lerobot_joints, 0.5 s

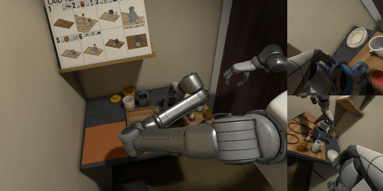R joints 34 56 -42 127 60 -54 7, 565 -142 1007, 9 15 -98, 52 84 17, 40, tips 14 23 134, 25 79 135, 6 79 135, -11 79 131. L joints 39 45 -57 128 16 -101 56, 572 202 992, 5 34 -94, -99 15 0, 102, tips 9 9 133, 25 -111 135, 7 -108 135, -11 -44 70. Torso joints 814. Base. Camera -147 487 1744, 73 -13 -67, -27 -96 -11
{"right_j1.pos": 33.7, "right_j2.pos": 55.8, "right_j3.pos": -41.7, "right_j4.pos": 126.5, "right_j5.pos": 60.3, "right_j6.pos": -54.2, "right_j7.pos": 7.3, "right_grip.pos": 38, "right_thumb_x.pos": 14.0, "right_thumb_y.pos": 22.9, "right_thumb_z.pos": 134.0, "right_index_x.pos": 24.6, "right_index_y.pos": 78.8, "right_index_z.pos": 135.3, "right_middle_x.pos": 6.4, "right_middle_y.pos": 78.6, "right_middle_z.pos": 135.1, "right_ring_x.pos": -11.2, "right_ring_y.pos": 79.1, "right_ring_z.pos": 131.4, "left_j1.pos": 39.3, "left_j2.pos": 45.4, "left_j3.pos": -56.6, "left_j4.pos": 128.3, "left_j5.pos": 16.4, "left_j6.pos": -101.0, "left_j7.pos": 56.0, "left_grip.pos": 99, "left_thumb_x.pos": 8.9, "left_thumb_y.pos": 8.7, "left_thumb_z.pos": 133.4, "left_index_x.pos": 25.3, "left_index_y.pos": -111.4, "left_index_z.pos": 134.9, "left_middle_x.pos": 6.9, "left_middle_y.pos": -108.2, "left_middle_z.pos": 135.5, "left_ring_x.pos": -11.1, "left_ring_y.pos": -43.5, "left_ring_z.pos": 69.7, "t1.pos": 814.0, "forward.pos": 0.0, "left.pos": 0.0, "turn_left.pos": 0.0}

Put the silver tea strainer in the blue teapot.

{"right_j1.pos": 33.7, "right_j2.pos": 55.8, "right_j3.pos": -41.7, "right_j4.pos": 126.5, "right_j5.pos": 60.3, "right_j6.pos": -54.1, "right_j7.pos": 7.3, "right_grip.pos": 39, "right_thumb_x.pos": 14.2, "right_thumb_y.pos": 22.4, "right_thumb_z.pos": 134.0, "right_index_x.pos": 24.5, "right_index_y.pos": 78.9, "right_index_z.pos": 135.4, "right_middle_x.pos": 6.4, "right_middle_y.pos": 78.1, "right_middle_z.pos": 135.0, "right_ring_x.pos": -11.3, "right_ring_y.pos": 79.7, "right_ring_z.pos": 131.4, "left_j1.pos": 38.0, "left_j2.pos": 52.1, "left_j3.pos": -45.5, "left_j4.pos": 121.7, "left_j5.pos": 28.0, "left_j6.pos": -87.4, "left_j7.pos": 50.3, "left_grip.pos": 86, "left_thumb_x.pos": 9.8, "left_thumb_y.pos": 3.0, "left_thumb_z.pos": 134.4, "left_index_x.pos": 25.5, "left_index_y.pos": -109.2, "left_index_z.pos": 136.3, "left_middle_x.pos": 6.9, "left_middle_y.pos": -98.0, "left_middle_z.pos": 135.4, "left_ring_x.pos": -11.1, "left_ring_y.pos": -43.6, "left_ring_z.pos": 70.9, "t1.pos": 814.1, "forward.pos": 0.0, "left.pos": 0.1, "turn_left.pos": 0.0}
